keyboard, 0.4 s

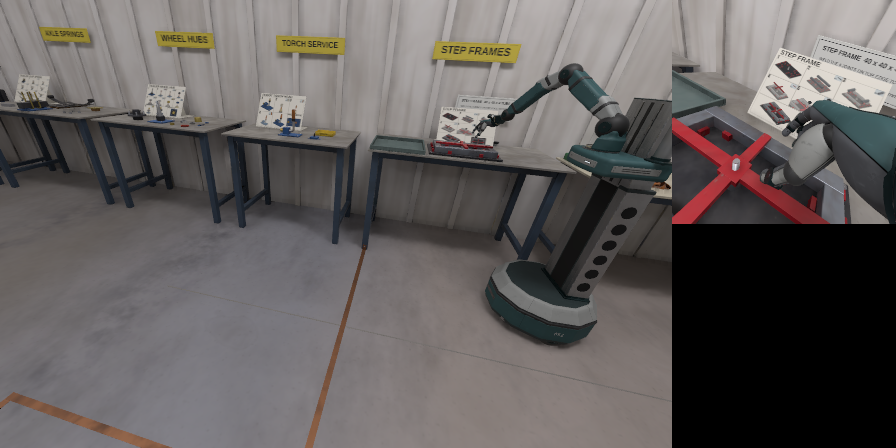R 987 326 2012, -44 87 22, 9 -21 97, 41, tips 15 8 125, 15 85 126, 6 43 74. Base. Camera 1313, 2 48 88, 100 -5 0

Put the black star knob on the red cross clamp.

> d18 r1 w2 e10 j13 x1
